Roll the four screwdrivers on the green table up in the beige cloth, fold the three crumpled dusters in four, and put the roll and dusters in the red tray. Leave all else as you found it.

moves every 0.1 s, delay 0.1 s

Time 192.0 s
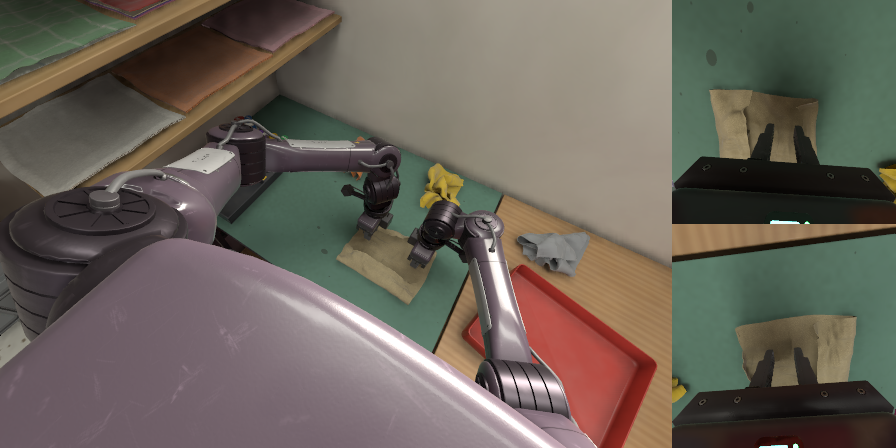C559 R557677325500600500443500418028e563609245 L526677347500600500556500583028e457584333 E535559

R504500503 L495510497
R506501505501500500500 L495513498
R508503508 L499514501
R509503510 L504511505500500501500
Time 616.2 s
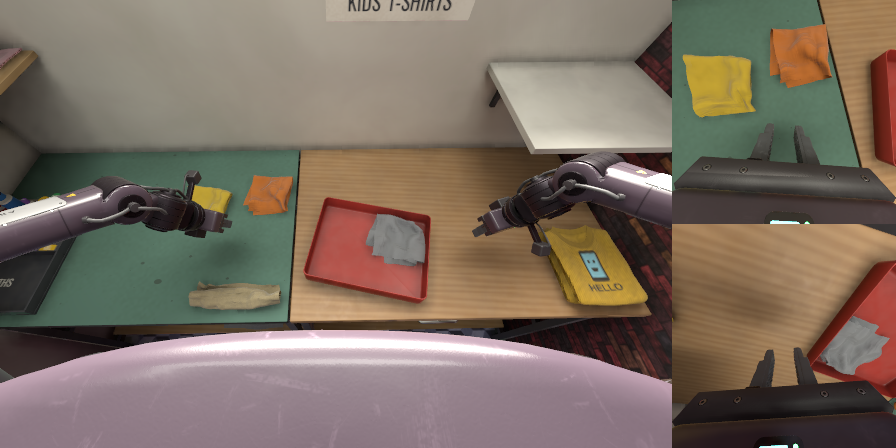C560 R596657337493598520405500468027e627551264 L423659344512590541597499476028e375560262 E500560

R475500496498506500500 L533496499501516499500
R475500495498505500500 L533497499502516498500
R476500495498505500500 L533498499502516498500
R476500495498506500500 L533498499501515498500
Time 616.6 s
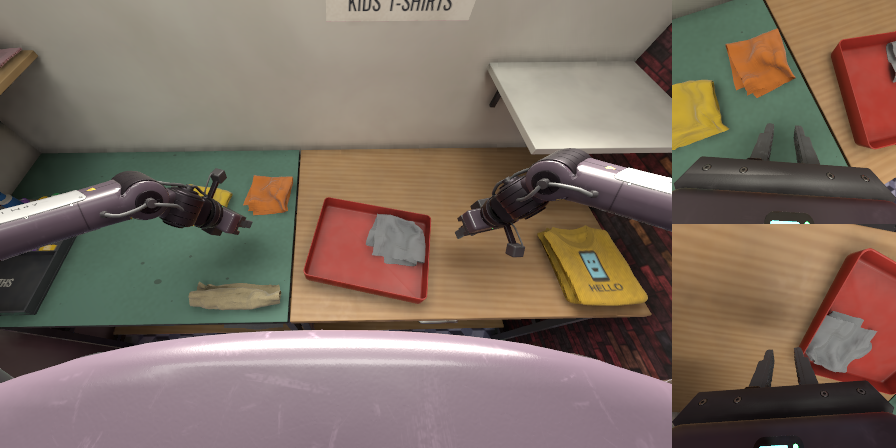C560 R584657335495598517403499477028e625553269 L439658344525589538586497450028e377561266 E500560

R477501495497506500500e490501519 L534497499501515498500
R477501495497505500500e489500520 L534498499501516498500e512503520
R478501496498505500500 L534499499501516499500
R478502495498505500500 L534499499501516499500
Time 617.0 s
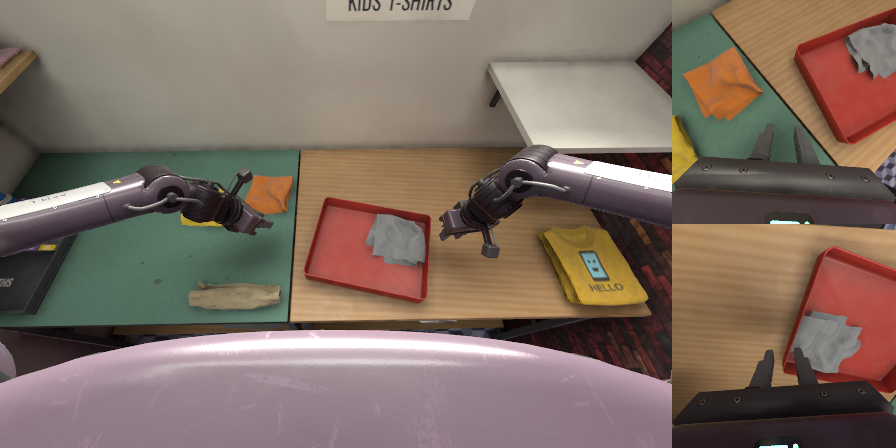C560 R573657333497599514401499485028e621553277 L455657344536588532572496430028e381563274 E500560

R479501494498506500500 L535499498501516498500
R480501495498506500500 L535498499501516498500
R480502495498505500500 L535498499501516498500
R480502495498505499500 L535499499502516498500
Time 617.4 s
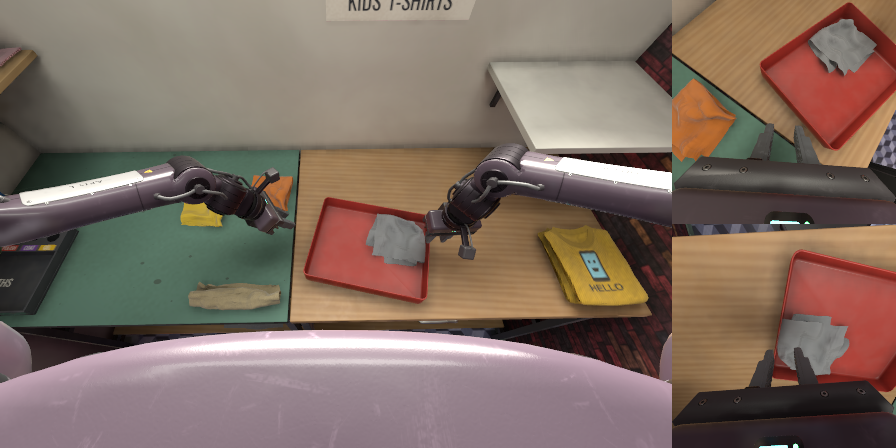C560 R564658331498599511400498494028e617555282 L470657344545586523552496415028e388565282 E500560

R480502495498506500500 L535500498502516498500
R481504495497506500500 L536503498501515498500
R482507494497505500500 L536507498501515499500
R482510494498505500500 L536511497501516499500
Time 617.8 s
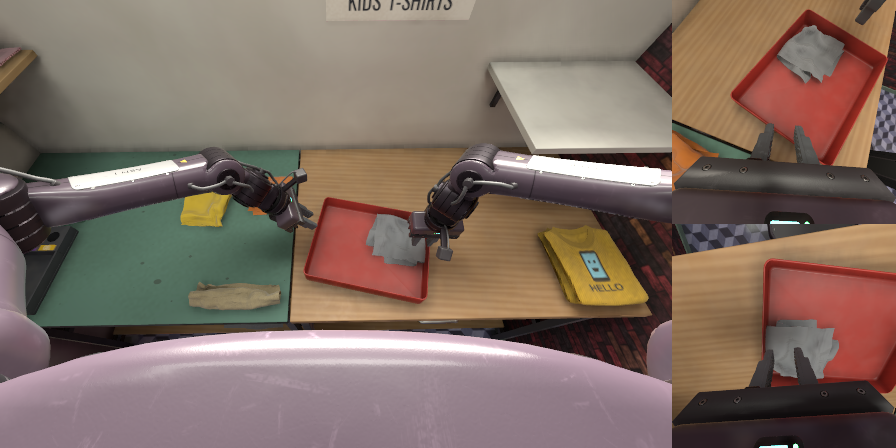C560 R555660329499600507400499503028e612557288 L486657344552584513529497404028e397567291 E500560

R483513495498505500500e485507513 L536515497501516498500
R484515494498505500500 L537519496501516498500
R484516494498506500500 L537522496502516498500
R484518494498506500500 L538523497502516498500
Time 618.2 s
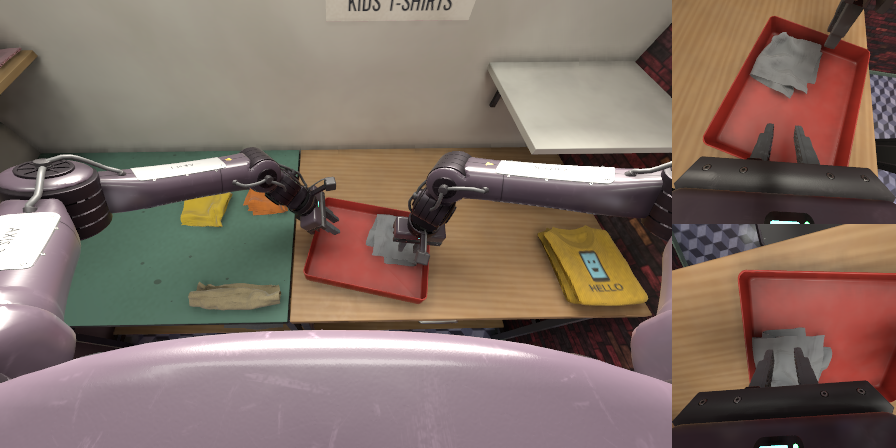C560 R547666327500600503401499511028e605561293 L503665343555583500505497400028e412572300 E500560

R485517495498505500500 L535523497501515499500
R489513496499504500500 L527517497501511499500
R493508497 L516510497501506499500
R496503497500501500500 L506504498
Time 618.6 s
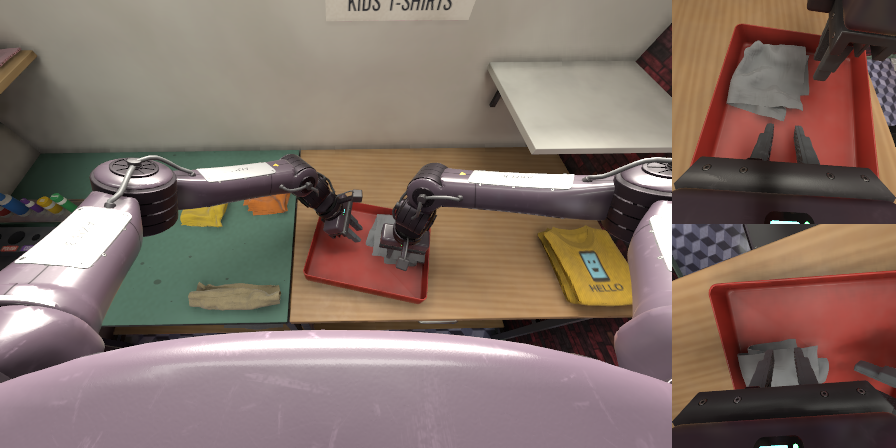C560 R541673325500600500402500519028e599567296 L518674342556582489482499402028e432576304 E500560

L500500499501501500500
hold
hold
hold
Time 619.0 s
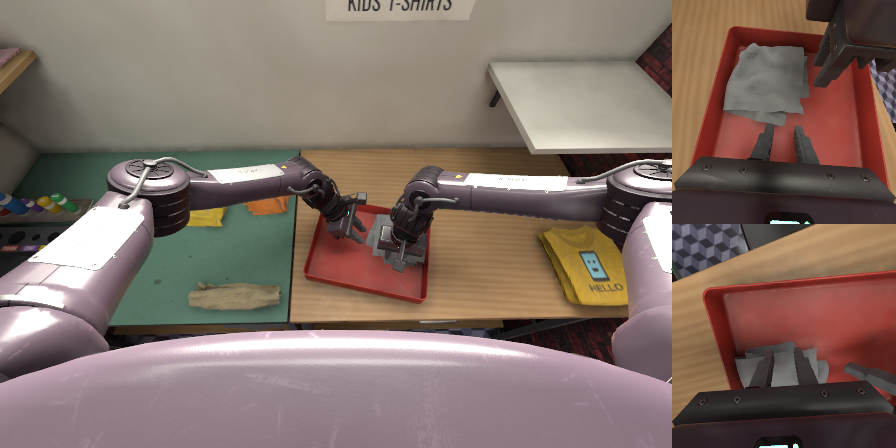C560 R540674325500600500402500520028e598568297 L520676342556582489480500402028e435577305 E500560

hold
R500499500 L498499498
hold
hold
L499499499
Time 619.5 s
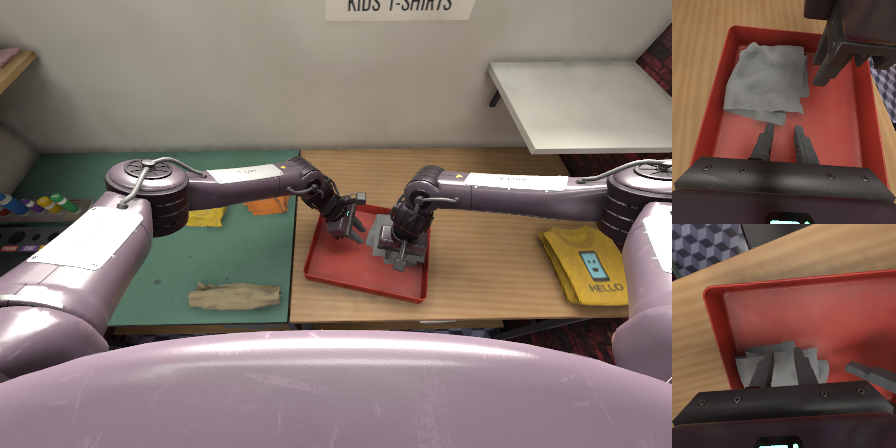C560 R540674325500600500402500520028e598568297 L519676342556582489480500402028e434577304 E500560

R499499499
hold
R499501499 L500500499
R499504500 L502502500
R498507500 L504505501
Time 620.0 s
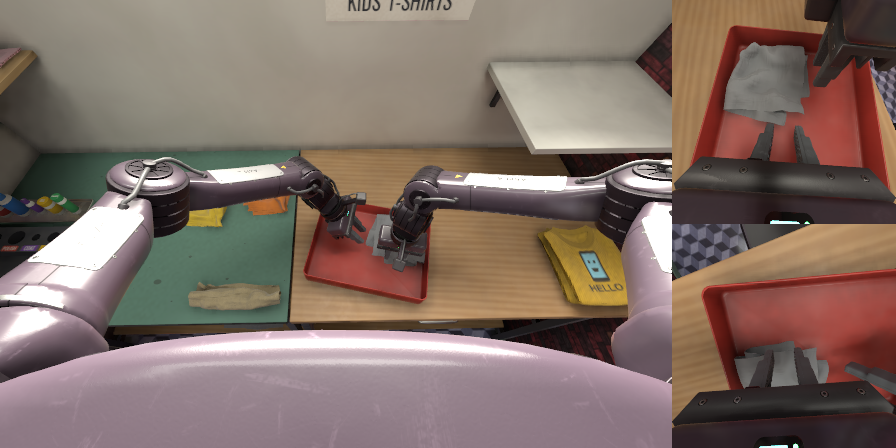C560 R540675325500600500402500520028e598568297 L520676343556582489480500402028e435577304 E500560

R498510501 L505507501
R498512501 L506509501
R498512501 L506510501
R498513500e491505504 L506509500
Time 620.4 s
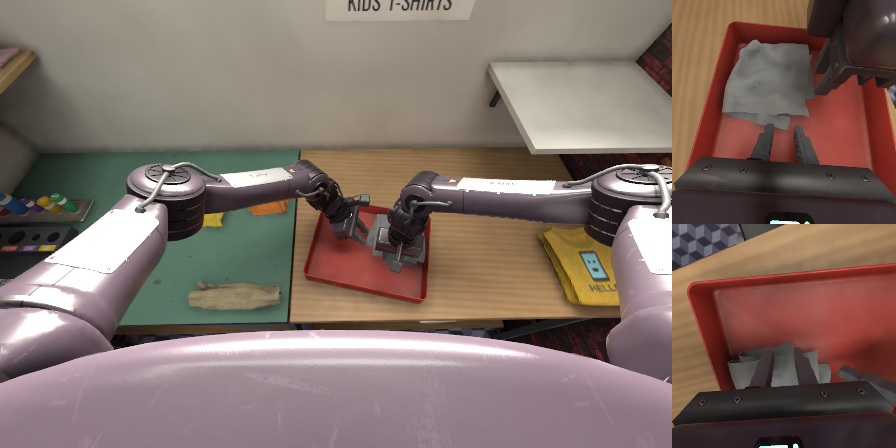C560 R539680326500600500402500520028e596570297 L522680344556582489480500402028e440579304 E500560

R499513499 L506509499
R499511499 L506510498
R499512499 L505511498
R500510499 L504509498
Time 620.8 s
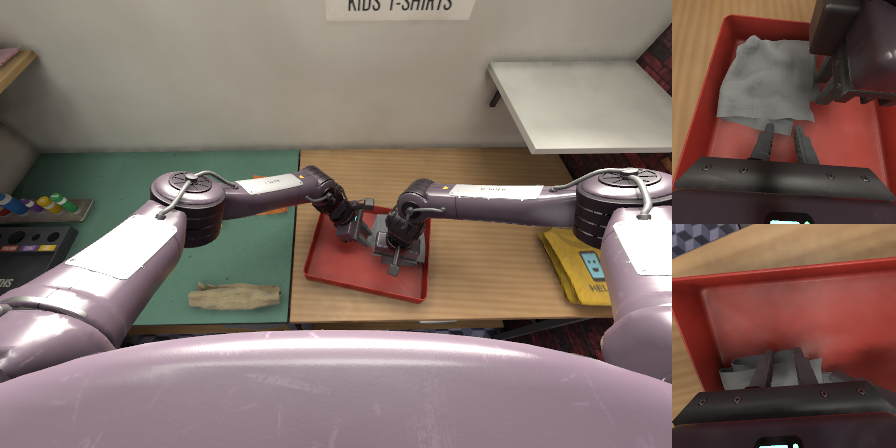C560 R539686326500600500402500520028e594572298 L525685344556582489480500402028e446582303 E500560

R499506499 L503505498
R499503500 L501502498
R499502499
hold
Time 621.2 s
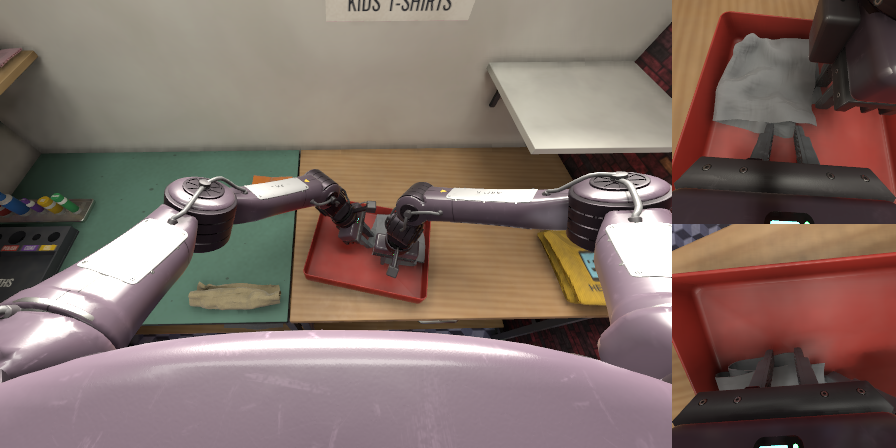C560 R539688327500600501402500520028e593574298 L527687344556582489480501402028e450584302 E500560

hold
R499502499499500500493
hold
hold
R499502499500500500504
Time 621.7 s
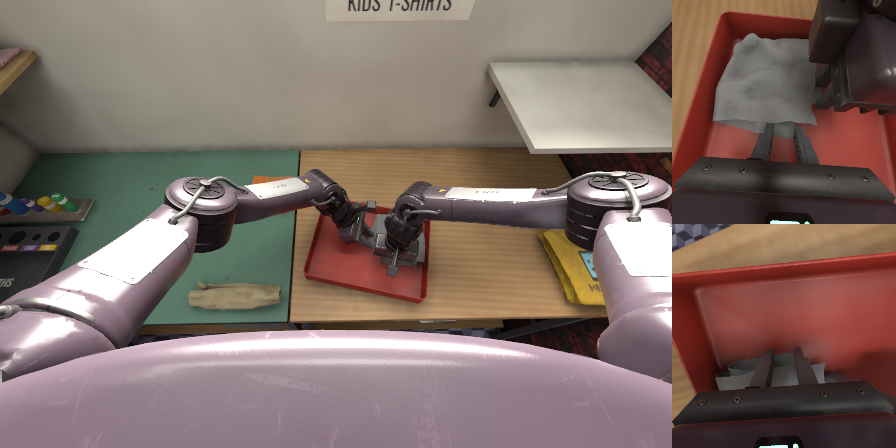C560 R539688327500600500402500520028e592574299 L527686344557582489480500402028e450584302 E500560

hold
R500502499500500500493
hold
hold
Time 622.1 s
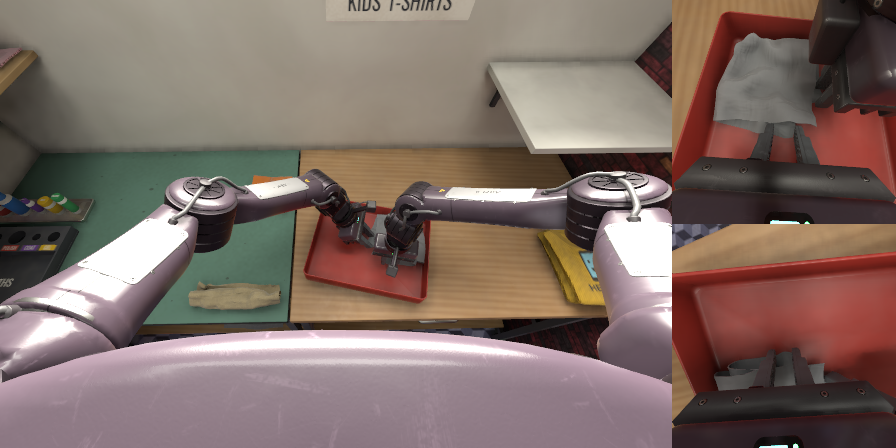C560 R539688327500600500402500520022e592574299 L527686344557582489480500402028e450584302 E500560

hold
R500502498500500500494
hold
R500502498500500500497
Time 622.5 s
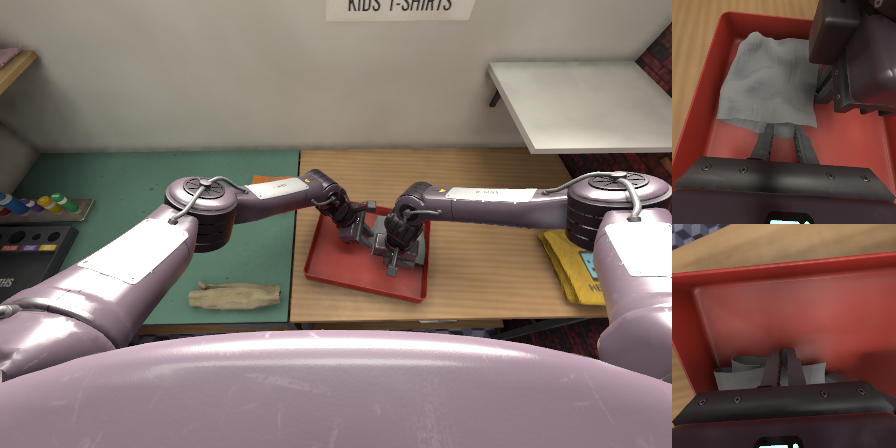C560 R539688327500600501402500520009e592574298 L527686344557582489480500402028e450584302 E500560

hold
R500502499499500500497
hold
hold
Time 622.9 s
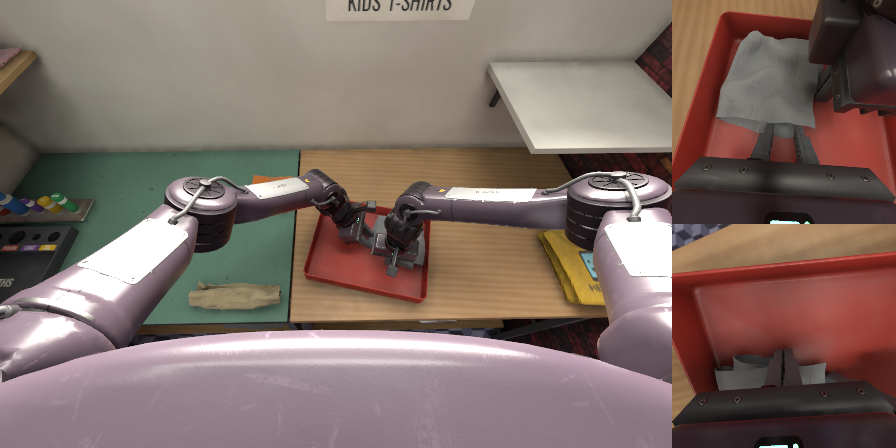C560 R539688327500600500402500520002e592574298 L527686344557582489480500402028e450584302 E500560

R500502499500500500504
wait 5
R499500499500500501500
R497498500501500503500
R492497502501500506500
R489497503502500508500
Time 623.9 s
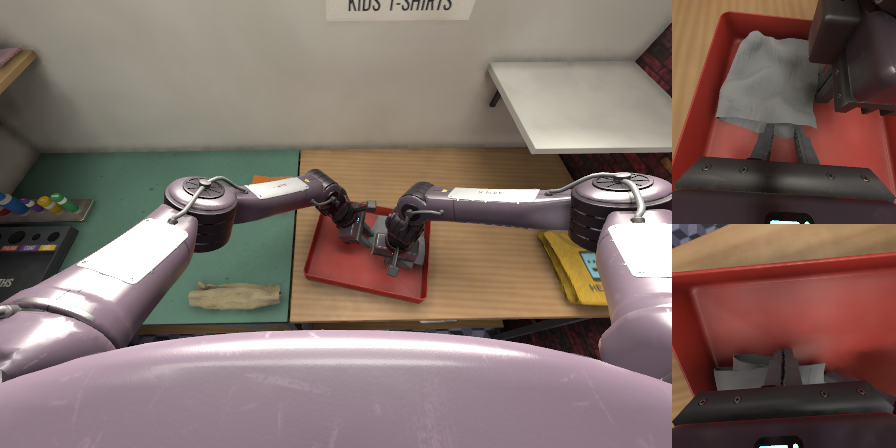C560 R538687327497600501402497520002e593574298 L527686344557582488480500402028e450584302 E500560

R488498503502500509500
R487498503502500509500
R487499504502500508500
R488499504502500508500
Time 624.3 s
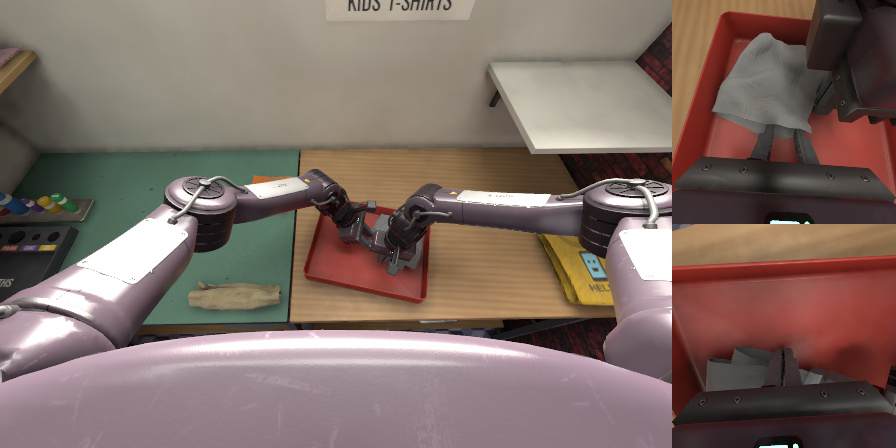C560 R533687328485599503403485520002e596575295 L527686344556582488480500402028e450584302 E500560

R491499502501500506500
R494499501501500503500e499499501
hold
R499499499500500501500
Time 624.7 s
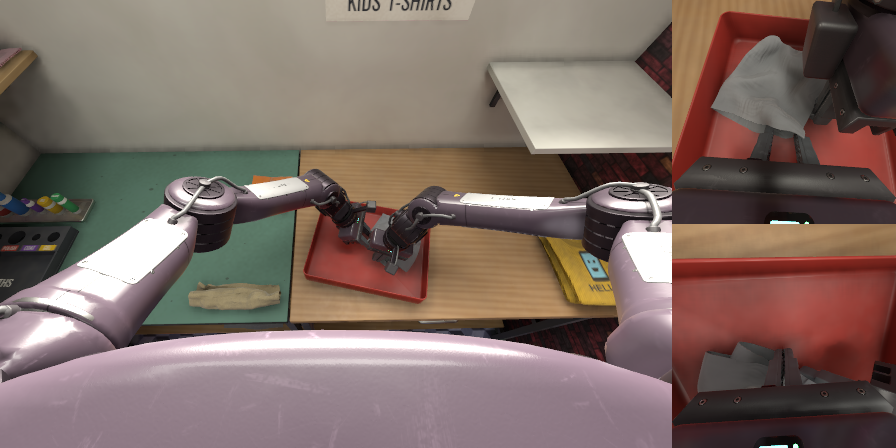C560 R529687330477597505405476519002e598575294 L527686344556582488480500402028e450584302 E500560

R499500499
hold
R500500499500500500514
R500499499
hold
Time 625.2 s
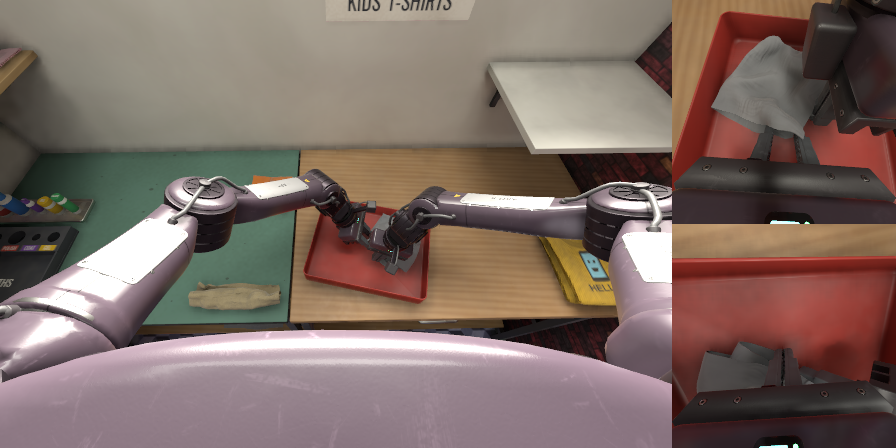C560 R529687330476597505405476520002e598575294 L527686344556582488480500402028e450584302 E500560

hold
hold
hold
hold
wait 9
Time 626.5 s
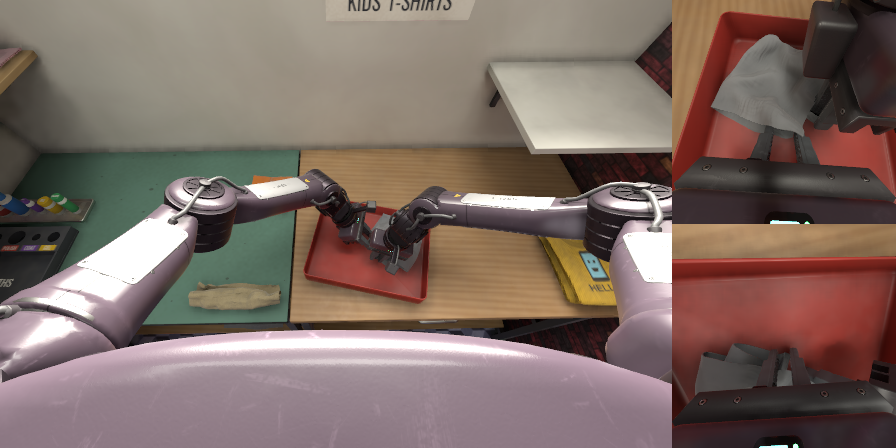C560 R529687330476597505405476520016e598575294 L527686344557582488480500402028e450584302 E500560

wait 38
R499500499
hold
hold
R498499497 L496498499
R498496494 L492494499
R497493490 L487491501
R497490489501500499500 L482490502
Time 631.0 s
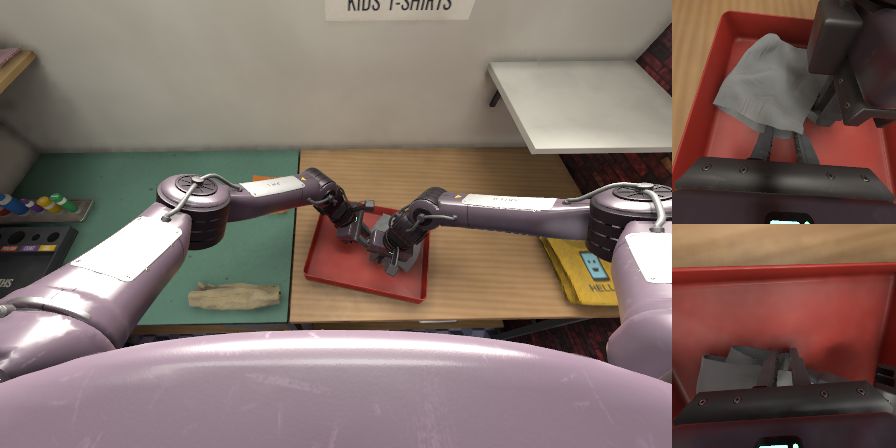C560 R529686328476597505405476520016e598575293 L525685344556582489480500402028e447583302 E500560

R498486491502500498500 L481488502
R500482495503501497500 L484486502
R504481498504501496500 L487485501
R506481499504501495500e504488502 L490486500
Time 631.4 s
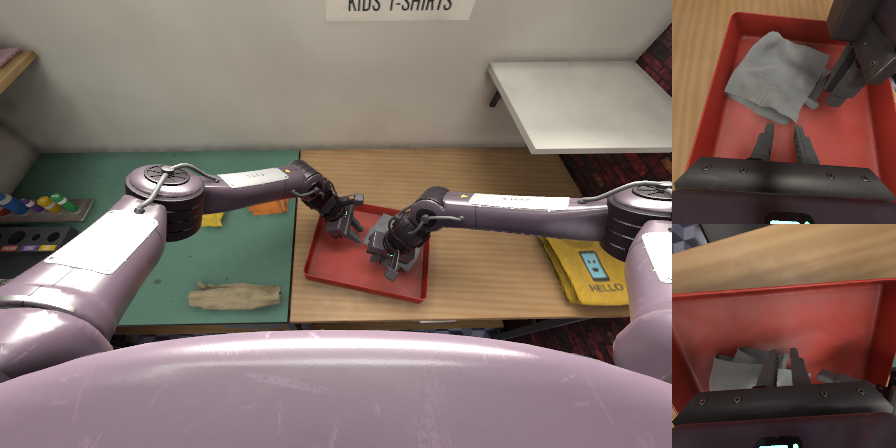C560 R529679325479597508404478520016e601573292 L518680345556582489480500402028e439579304 E500560

R508480499503501495500 L493486500
R509480499503500496500 L495486499
R509481499503500496500 L496487500
R509482499503501497500 L497489499
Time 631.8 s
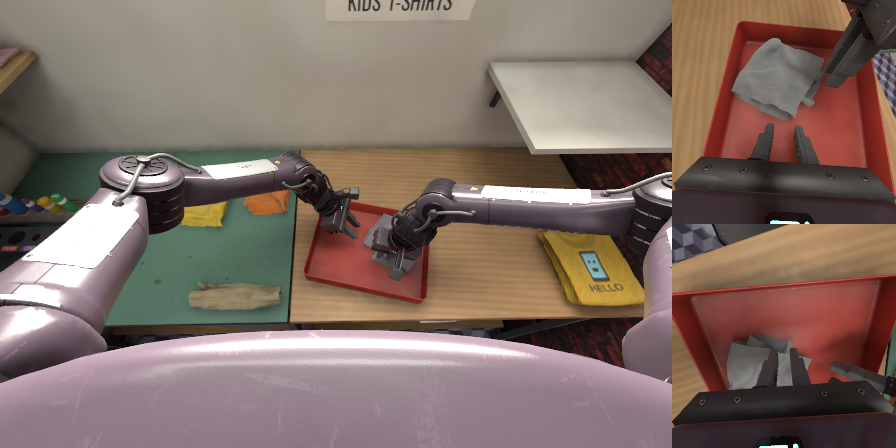C560 R533671325486598514403484519016e604568292 L515674346556582489480501402028e433576305 E500560

R507486499502501498500 L498491499
R505492499501500498500 L499494499
R502496500 L499497499
hold
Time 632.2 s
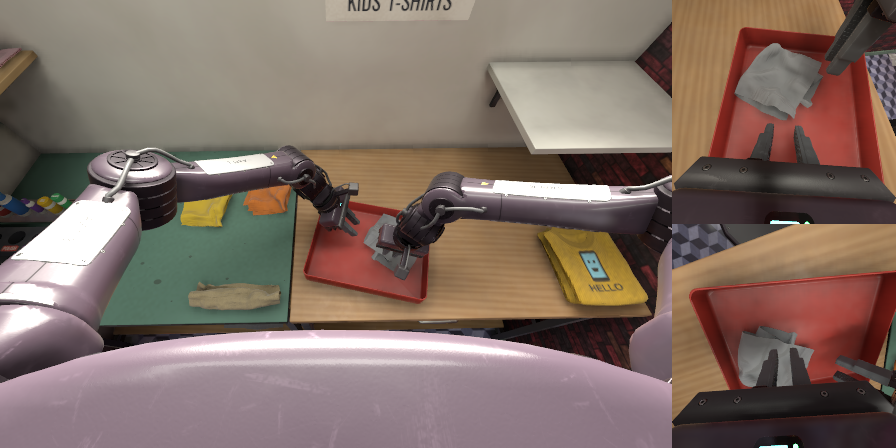C560 R536666325489598516403486520016e607565291 L515671346556582489480500402028e431574305 E500560

hold
hold
R502498498501496500500 L495495500500496500518
R505497498501492500500 L491491503499491500500
R508496498502488500500 L486488506499487501500
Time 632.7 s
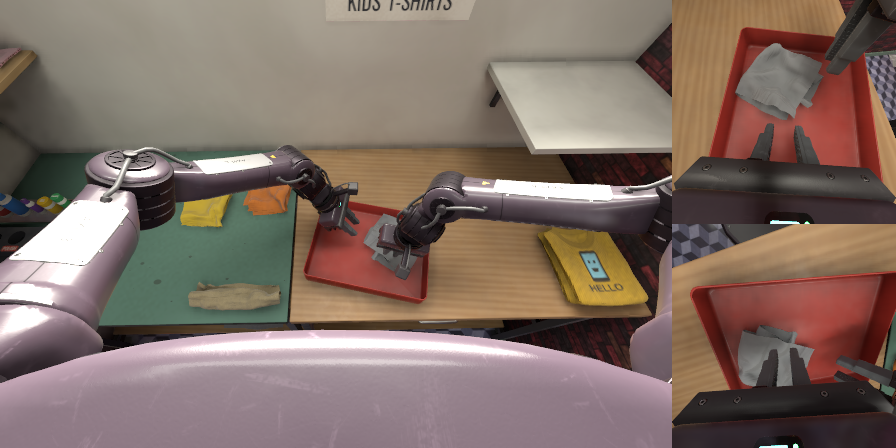C560 R536666325489598517402486517016e607564290 L514670346556582490482500402028e429573305 E500560

R509495498502485500500 L483486507499485501500
R510494499502484500500e509491493 L482485508500484501500
R511494499502484500500e510490492 L482487509500484501500
R511495498502484500500e509491492 L482489510499484501500
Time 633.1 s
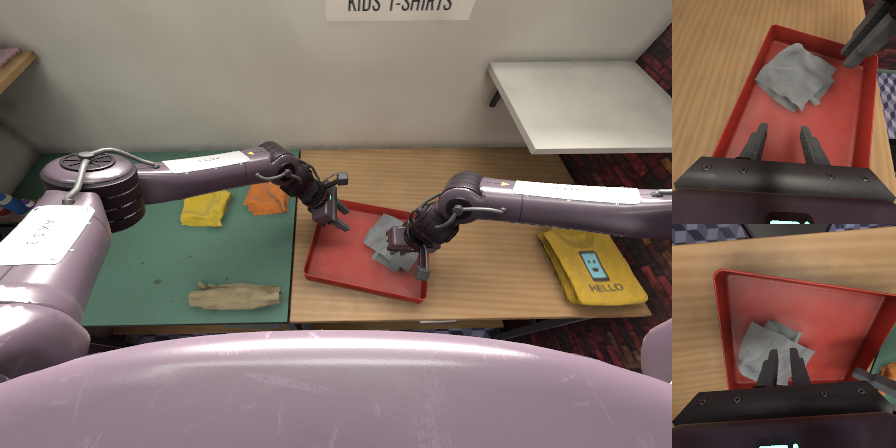C560 R541664325485597517401486496016e612561286 L507665350556583502505499400046e419572302 E500560

R511495499502484500500 L482490510499484501500
R511495499502484500500 L482492509499484501500
R511495499503484500500 L481492510499483500500
R511496498503484500500 L481494510500483501500
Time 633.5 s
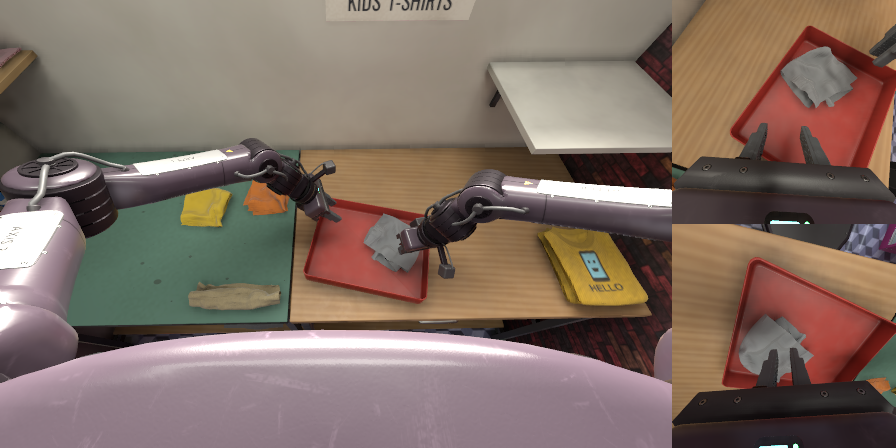C560 R545662325481597516405486474016e617558282 L500661354553584513526498404046e411571299 E500560

R511496498502483500500 L481495511500484501500
R512496499502483500500 L481496511499484501500
R512497500502484500500 L481497511499484501500
R512497499502484500500 L481499511499484501500
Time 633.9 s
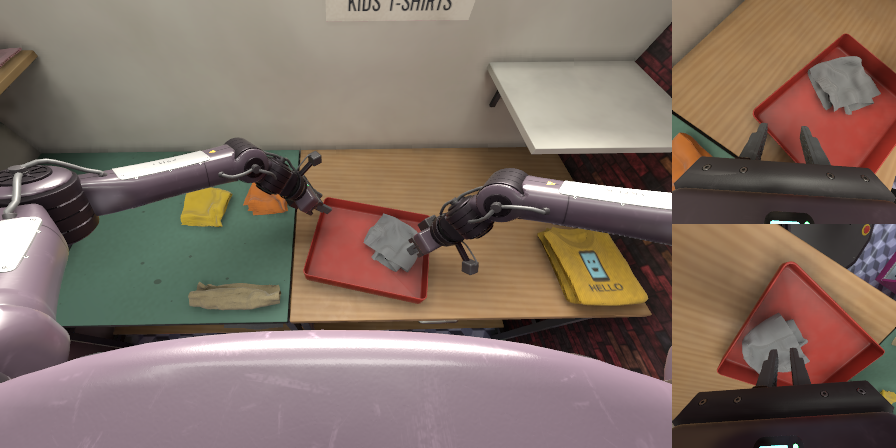C560 R551660325477596514416487447016e620556277 L491658360546585526553497415046e405571296 E500560

R512497498502484500500 L480500512499484501500
R512497499502484500500 L480501512500484501500
R512497499502484500500 L480502512500483501500
R512497499502484500500e501494499 L480504513499483501500
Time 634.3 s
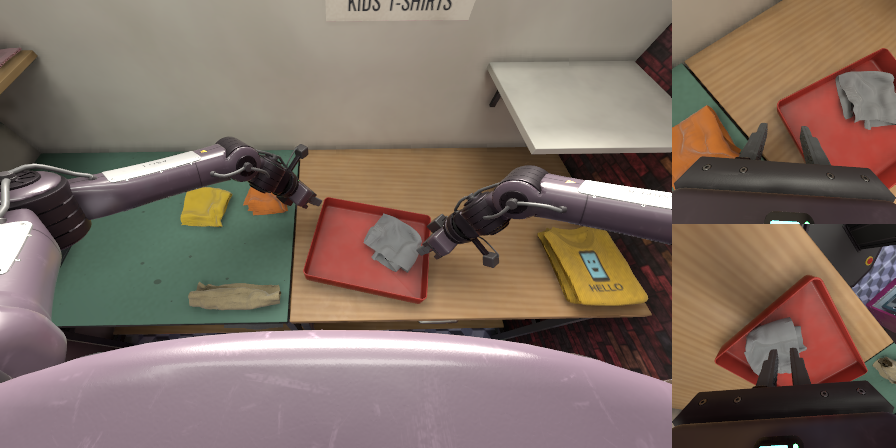C560 R557659325474596511432489427016e623554273 L482658366537586536572497431046e403572294 E500560

R512497499503484500500 L480506513499484501500
R512497500503484500500 L480507513500484501500
R512498498502484500500 L479508514500484501500
R512498498502484500500 L479509514499484501500
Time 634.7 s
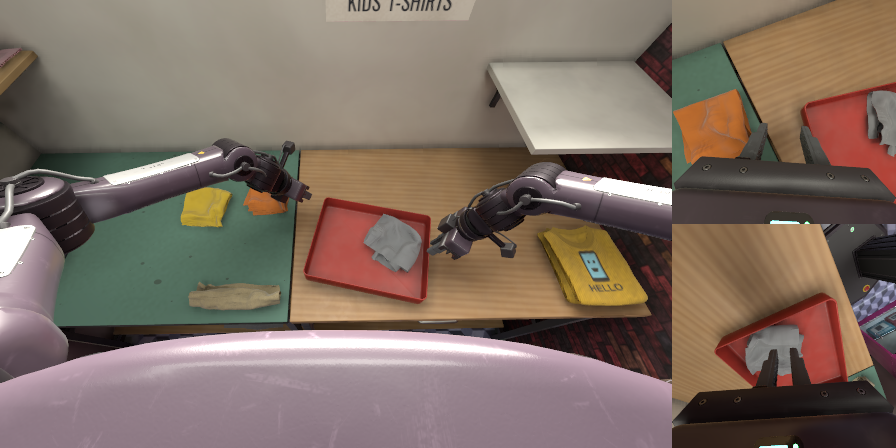C560 R563658325471595507453492412016e624552271 L473661372526587543588498452046e403574293 E500560

R512498499502484500500 L479511514499484501500
R512498499502484500500 L479513515500484501500
R513498499502484500500 L479514515500483501500
R512498499502484500500 L479515515499483501500
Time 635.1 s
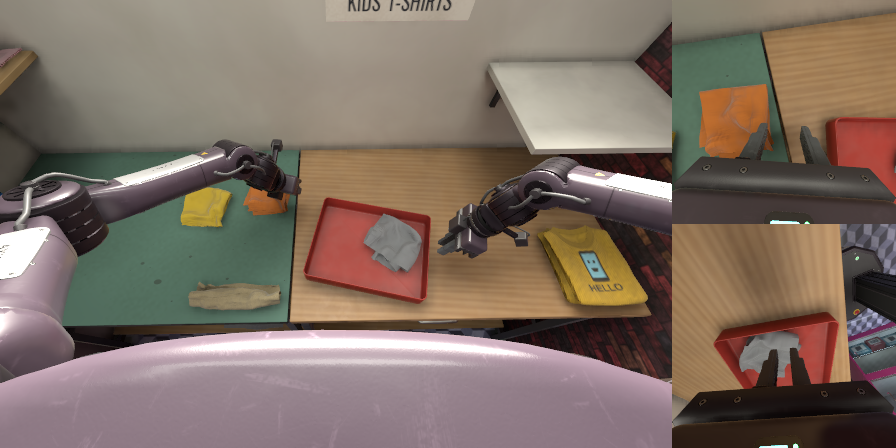C560 R568658325469595503476495403016e625551270 L464667379513588546597498475046e407577294 E500560

R512498499502484500500 L479515515499485501500
R509499499502488500500 L484511511500489501500
R505499499501493500500 L490507506500493501500
L495502501500496501500
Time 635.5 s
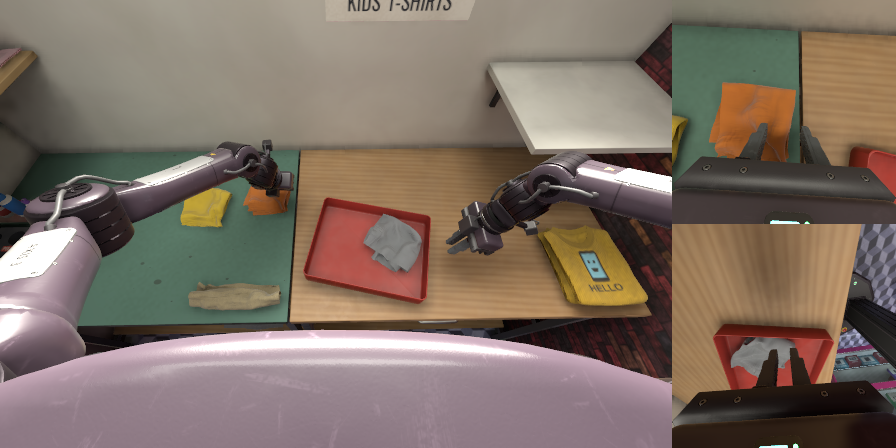C560 R574657325469595499499498400016e625550269 L455673385502588547600500498046e413580296 E500560

hold
hold
R499499499 L499499499
L499500500500500499493
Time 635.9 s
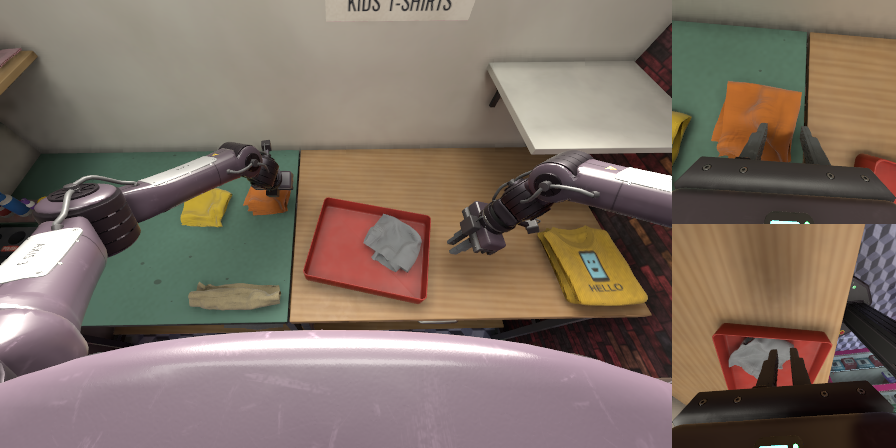C560 R574657325469595498501498400016e625550270 L454674386499588547600500501046e414580297 E500560

L501502501500501499500
L502504502500502500500
L503507503500503500500
L503510504501503500500
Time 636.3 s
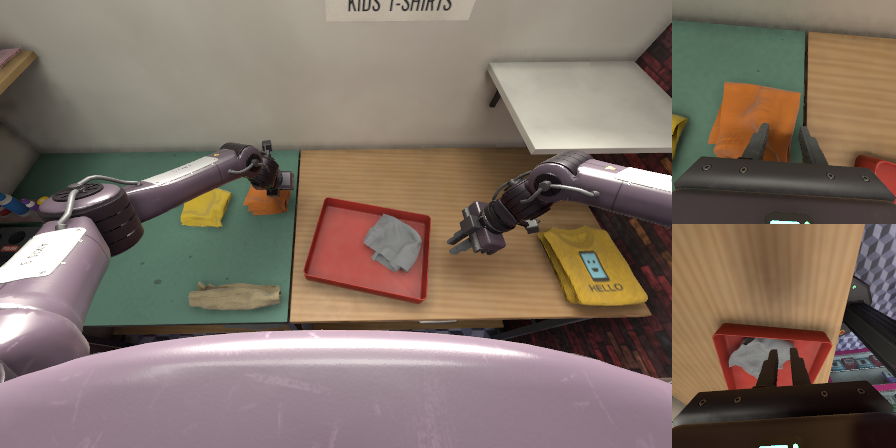C560 R574657325469595498501498400016e625550270 L455675387500588547600500500039e416581297 E500560

L503511504501503500500
L501511503500503500500
L500511502500502500500
L499511501500501500500
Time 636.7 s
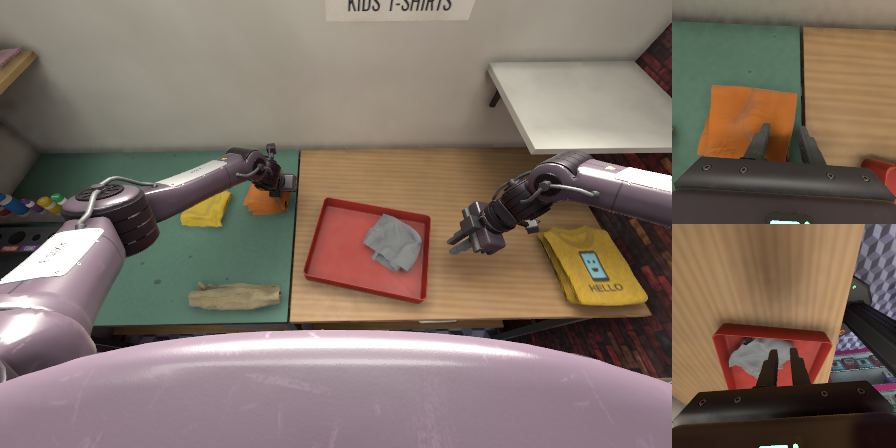C560 R574657325469595498501498400016e625550270 L456680389502588547600500495039e421583298 E500560

L499512500
L499512500
L499508499
L500504499
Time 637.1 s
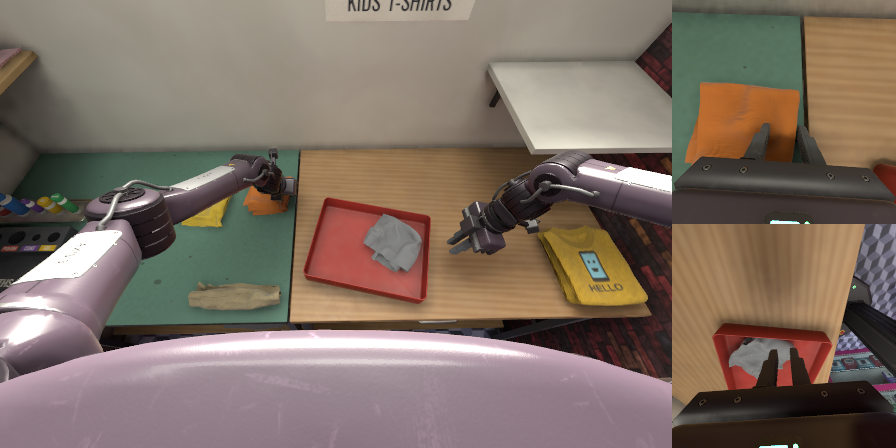C560 R574657325469595498501498400016e625550270 L456686390503588547600500494039e426585298 E500560

hold
hold
R499499499
hold
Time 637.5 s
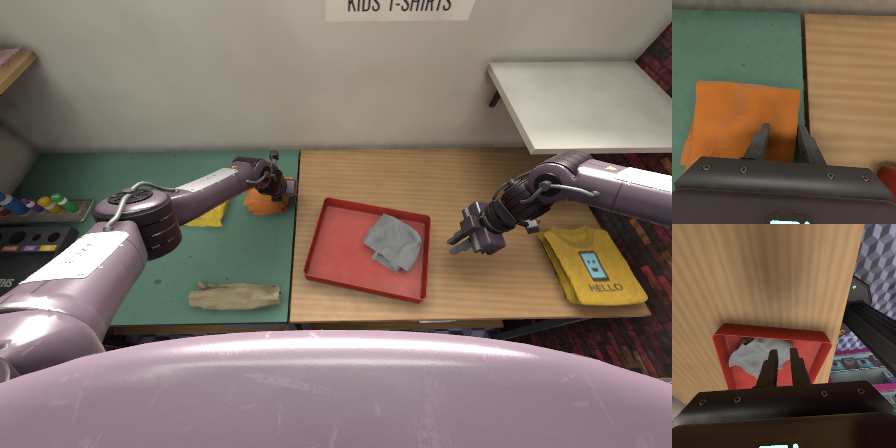C560 R574657325469595498501498400016e625550270 L456687391503588547600500494039e427586299 E500560

L499500498
L499501498
L499502498
L499502498
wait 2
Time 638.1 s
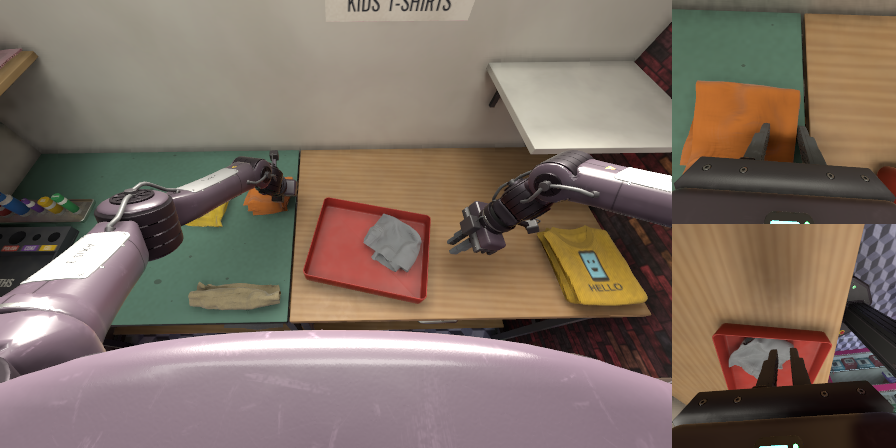C560 R574657325469595498501498400016e625550270 L456688391502588547600500494039e428586299 E500560

L498502498500500500493
L497502498
L495502498
L493502498
L492502498
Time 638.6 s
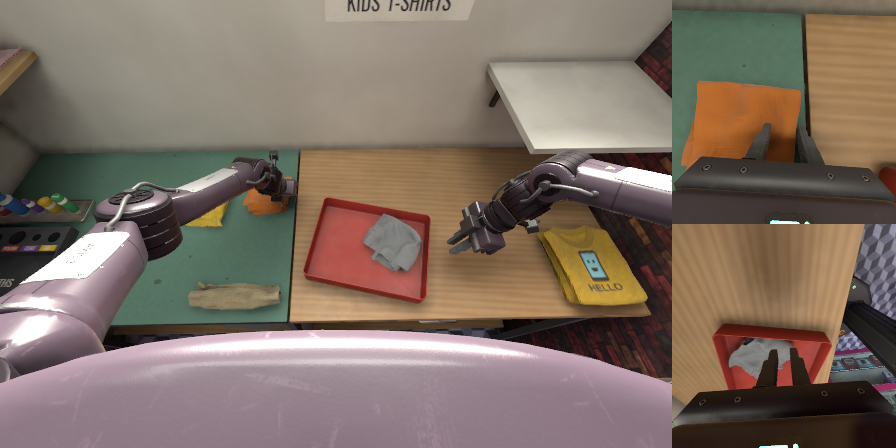C560 R574657325469595498501498400016e624550270 L455688391502588547600501494032e427586299 E500560

L492502498500500499493
L491502498
L494502498499500500493
L494503498
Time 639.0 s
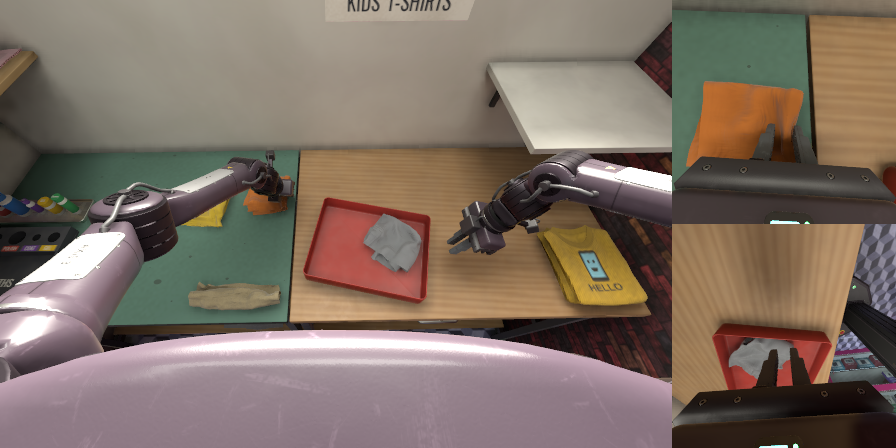C560 R574657325469595498501498400016e624550270 L453688391503588547600500494019e426586298 E500560

L497502498500500500493
hold
L498502498500500500495
hold
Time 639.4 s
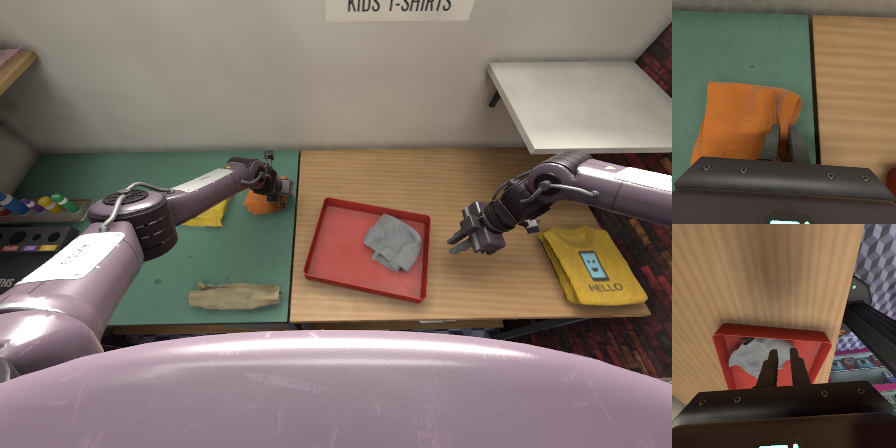C560 R574657325469595498501498400016e625550270 L452688391503588547600500494012e426586298 E500560

hold
hold
L499502498499500500495
hold
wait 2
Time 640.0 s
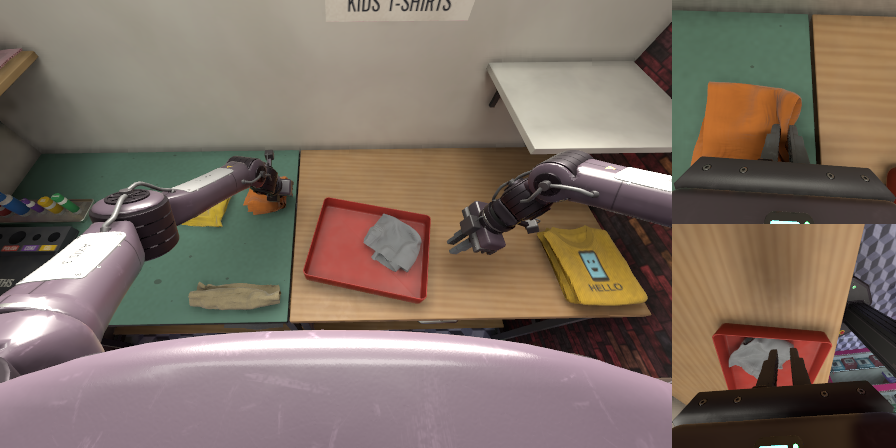C560 R574657325469595498501498400016e625550270 L453688391502588547600500494012e426586299 E500560

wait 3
L498500497
L498498497
L498494498
L497491498
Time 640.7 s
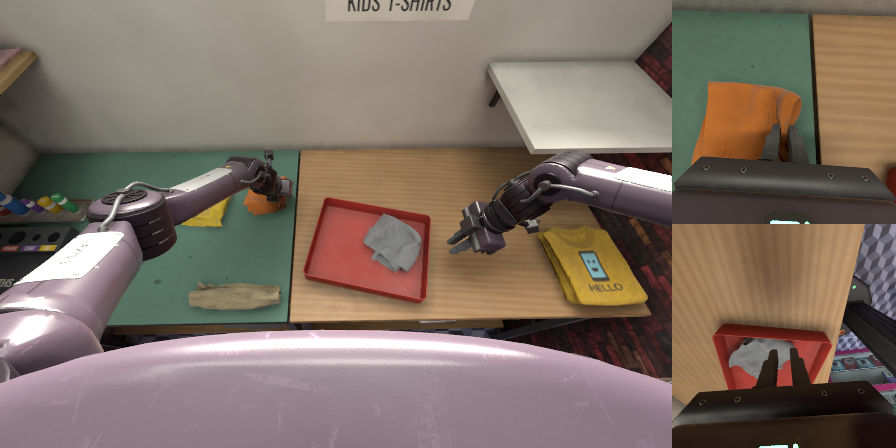C560 R574657325469595498501498400016e625550270 L452687391503588547600500494011e425586298 E500560

L497489499
L497489499
L498489498
L497490498
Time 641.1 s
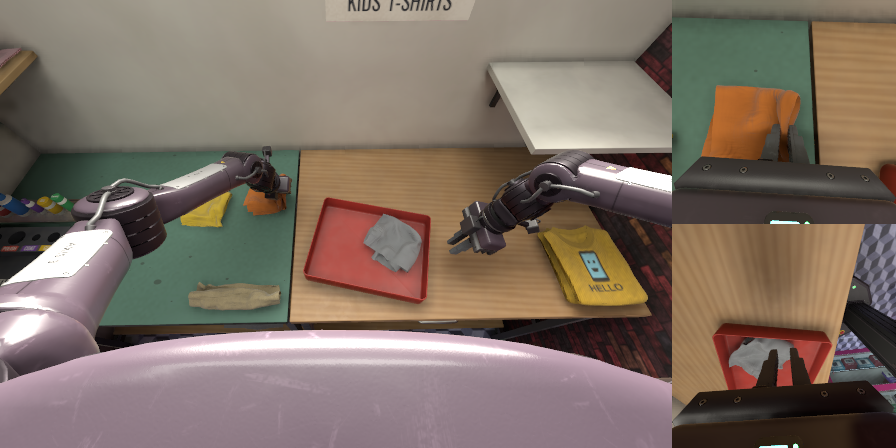C560 R574657325469595498501498400016e625550270 L452683391503588547600500494011e422584298 E500560

L497490499
L497491499
L497493499
L498495499
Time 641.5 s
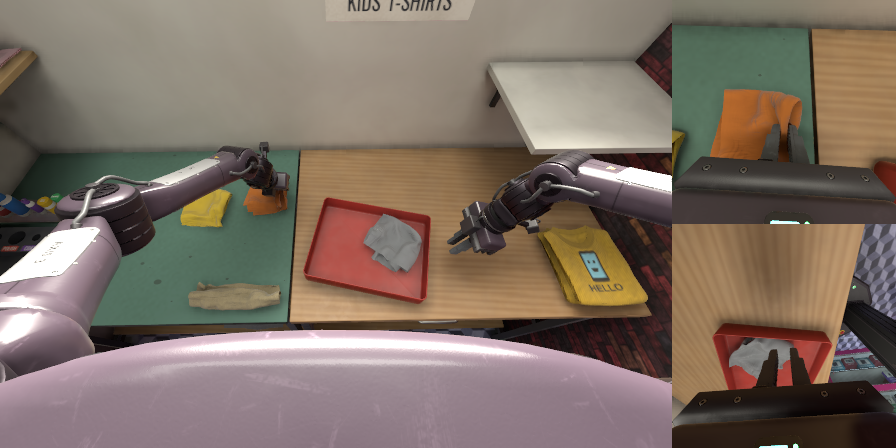C560 R574657325469595498501498400016e625550269 L451680390502588547600500494011e418582298 E500560

hold
hold
hold
L501502498
L502505498
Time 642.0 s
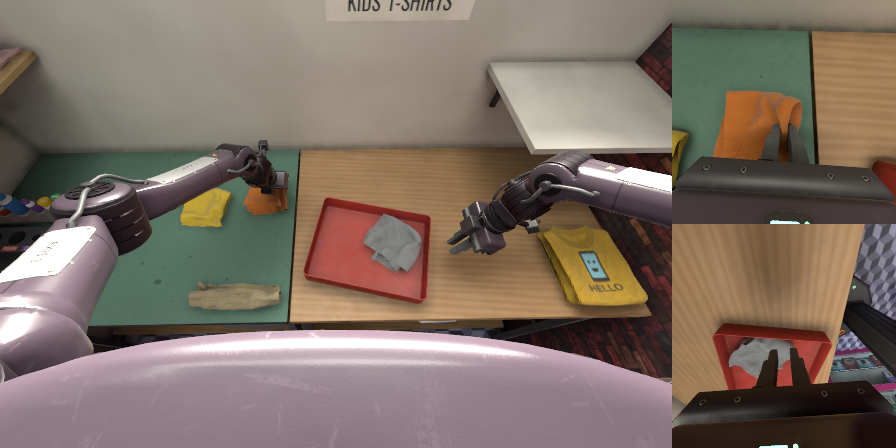C560 R574657325469595498501498400016e625550270 L450678391502588547600500494011e418581298 E500560

L502508498
L503511498
L504512498
L504511498
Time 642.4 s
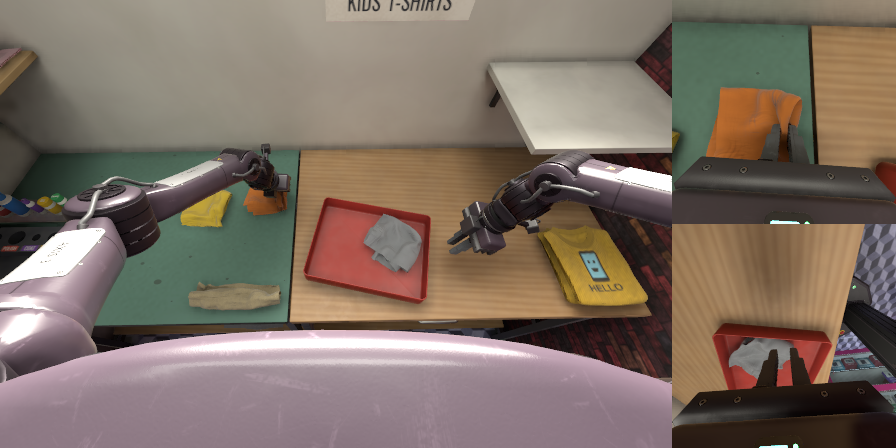C560 R574657325469595498501498400016e625550270 L452682391502588547600500494011e421583298 E500560

L502508498
L501505498
hold
hold
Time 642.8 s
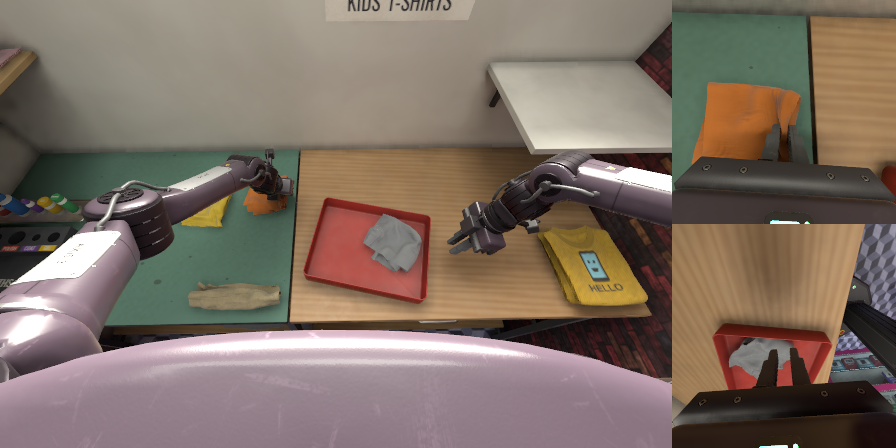C560 R574657325469595498501498400016e625550270 L453686390502588547600500494011e425585298 E500560

hold
L499499499
L499499499500500500529
L501499498
L504499498
